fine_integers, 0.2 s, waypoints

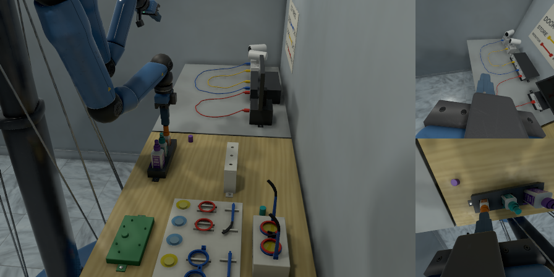R 330 133 128, 0 0 -100, -30 -96 0, 0. L 354 571 420, 49 65 -58, 80 -61 0, 0. Base. Camera 249 -1133 766, 16 85 -49, 98 -19 0
32973,13332,12755,31048,-4686,48,0,35361,57099,42046,-22244,-11028,-11439,0,0,0,0

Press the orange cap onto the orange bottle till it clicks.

32984,13342,12178,31053,-4688,61,0,35365,57090,42049,-22243,-11027,-11439,0,-16,-2,0
